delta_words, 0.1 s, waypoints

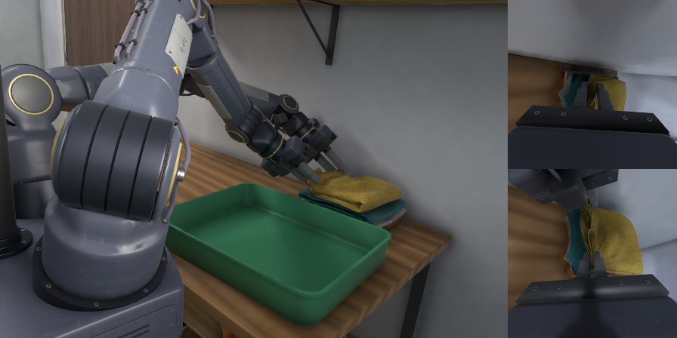R 169 307 924, 79 59 17, 57 -61 -55, 7. L 255 309 1014, 73 63 -27, 48 -75 -46, 18. Base. Camera 392, 3 30 95, 100 -8 0

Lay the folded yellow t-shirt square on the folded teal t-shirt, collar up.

R right 2 up 2 near 2 tipaway 0 open 13 L right 2 up 2 near 2 tipaway 1 tipleft 1 close 1 B500500500
